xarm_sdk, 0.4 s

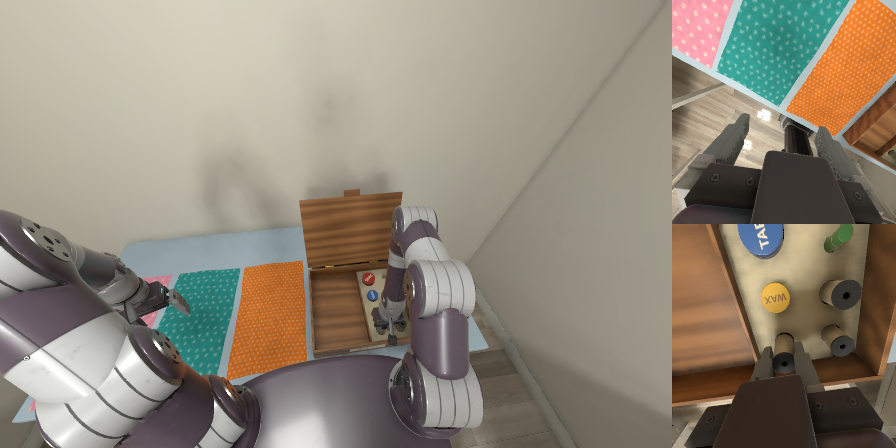R 292 -223 68, -1 0 -100, 0 -100 0, 29. L 308 406 333, 1 0 -100, 34 -94 0, 94. Base. Camera 22 -10 929, 68 -9 -72, -14 -99 0
right.set_servo_cartesian([292.1, -222.8, 67.6, -180.0, 0.7, 0.2])
right.set_gripper_position(264)
left.set_servo_cartesian([307.5, 406.2, 333.1, -180.0, -0.3, 19.8])
left.set_gripper_position(850)
base.move(0.0, 0.0, 0.0)

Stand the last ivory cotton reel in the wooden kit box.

right.set_servo_cartesian([291.5, -223.3, 53.3, -180.0, 0.7, 0.2])
right.set_gripper_position(222)
left.set_servo_cartesian([307.3, 406.1, 333.2, -180.0, -0.3, 19.8])
